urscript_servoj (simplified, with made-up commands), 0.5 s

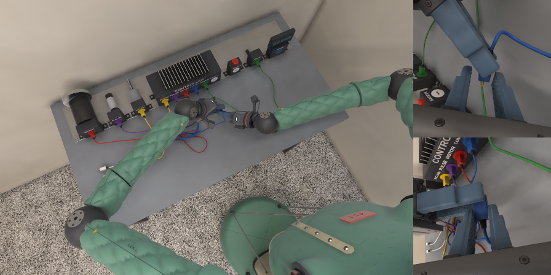R joints 47 42 -90 117 -8 -45 -53, 647 3 82, 69 51 -52, -1 -70 -71, 17. L joints 56 42 -86 103 -89 40 -135, 674 7 83, -1 -71 -70, 1 70 -71, 28. Torso joints 862. Base. Camera 320 257 1141, 24 -13 -96, -45 -89 1
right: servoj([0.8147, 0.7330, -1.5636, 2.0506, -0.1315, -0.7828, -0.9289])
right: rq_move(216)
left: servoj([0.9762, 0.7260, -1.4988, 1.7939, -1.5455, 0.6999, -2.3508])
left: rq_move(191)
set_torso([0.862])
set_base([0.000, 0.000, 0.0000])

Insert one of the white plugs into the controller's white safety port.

right: servoj([0.8601, 0.7698, -1.6000, 2.0681, -0.0750, -0.8330, -0.9993])
right: rq_move(255)
left: servoj([0.9991, 0.8403, -1.4944, 1.8695, -1.6181, 0.7119, -2.2220])
